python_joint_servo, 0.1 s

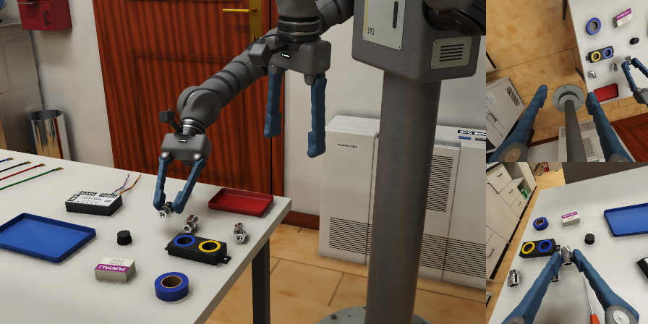R joints 62 -4 -72 48 -125 37 -17, 712 213 58, 46 66 -60, 80 -60 -6, 25. L joints 127 -10 128 89 28 83 120, 532 434 254, 0 -8 -100, 38 -92 7, 84. Camera 857 1177 549, -28 -88 -39, -95 31 -3
right.servo_j([1.078, -0.072, -1.256, 0.845, -2.175, 0.654, -0.289])
right.gripper.move(0.025)
left.servo_j([2.208, -0.174, 2.236, 1.550, 0.486, 1.449, 2.096])
left.gripper.move(0.084)

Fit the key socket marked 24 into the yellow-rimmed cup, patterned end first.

right.servo_j([1.008, 0.005, -1.123, 0.968, -1.908, 0.635, -0.546])
right.gripper.move(0.000)
left.servo_j([2.187, -0.138, 2.280, 1.423, 0.449, 1.593, 2.124])
left.gripper.move(0.044)
